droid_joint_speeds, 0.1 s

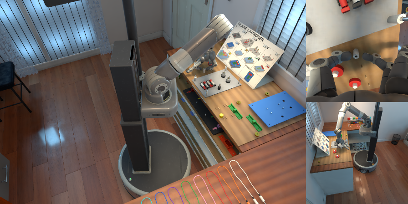R joints -16 52 45 103 -60 55 -112, 394 421 836, -5 0 -100, -100 -2 5, 29, tips 0 -27 158, 30 123 158, 0 25 160, -30 125 157. Torso joints 757. Base. Camera 85 -848 1955, -5 65 -76, 100 1 -5

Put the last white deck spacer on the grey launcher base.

[-0.01, 0.03, -0.02, 0.00, -0.02, -0.03, 0.02, 0.81, 0.000, 0.000, 0.000, 0.000, 0.000, 0.000, 0.000, 0.000, 0.000, 0.000, 0.000, 0.000, 0.000, 0.000, 0.000, 0.00]
